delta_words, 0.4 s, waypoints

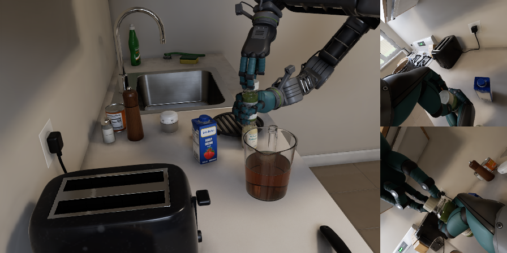R 126 352 754, -24 0 -97, -97 0 24, 0, tips 16 41 122, 21 49 123, 5 47 122, -12 44 120. L 142 287 801, 0 100 2, 40 -1 92, 32, tips 16 -23 124, 25 -69 125, 6 -70 125, -10 -43 56. Camera 525, -2 45 89, 100 5 0

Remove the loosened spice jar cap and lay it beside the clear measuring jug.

R right 0 tipright 1t505520492i497479488m500498499r501498499 L up 1 ccw 11 close 14t501488497i499508498m500507498r500501500
